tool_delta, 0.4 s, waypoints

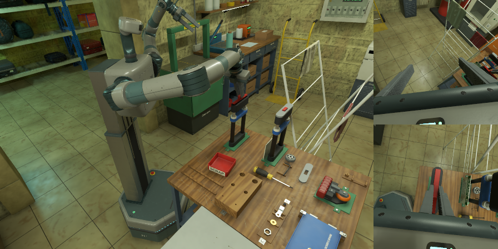R 265 550 1092, 26 93 28, 74 -1 -68, 13. L 38 282 1618, 75 66 -3, 26 -34 -90, 128. Base. Camera 1709, -4 56 83, 100 7 0

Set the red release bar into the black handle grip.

R496500510500500500488 L500500500500500500500 B500500500
